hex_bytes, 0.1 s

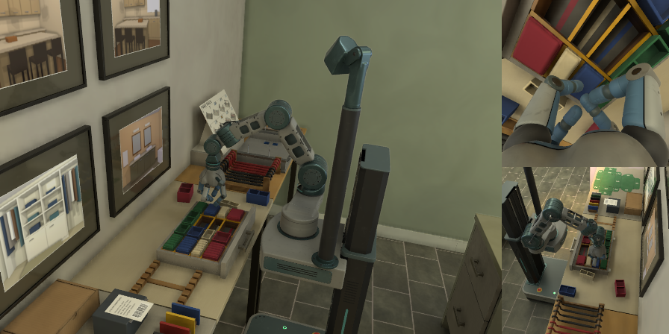R -106 876 1557, -1 100 -1, -94 0 34, 0, tips 0 -18 157, 21 0 125, 0 1 138, -21 0 124. Base. Camera 1749, 3 41 91, 100 -7 0

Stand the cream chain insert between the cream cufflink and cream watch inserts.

6E779B8038157FC82FFAE80080080080080080080080A813800800800800800800
